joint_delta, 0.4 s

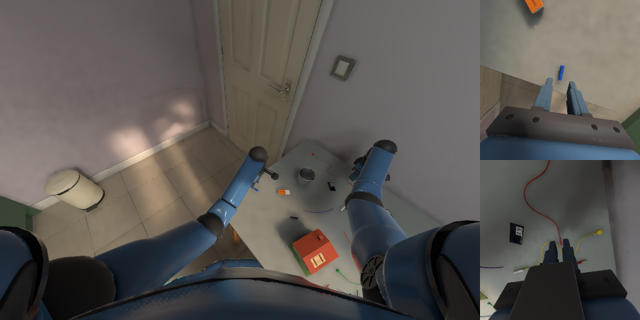R joints 40 44 53 0 -96 -66, 537 -601 855, 0 0 -100, 44 -90 0, 14. L joints -35 28 79 0 -108 86, 507 -79 855, 0 0 -100, -78 63 0, 30. Torso joints 653. Base. Camera 106 -1 1572, 61 -1 -79, -1 -100 0

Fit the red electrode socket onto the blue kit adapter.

R500498488500513500500 L499496490500513503500 B500500500
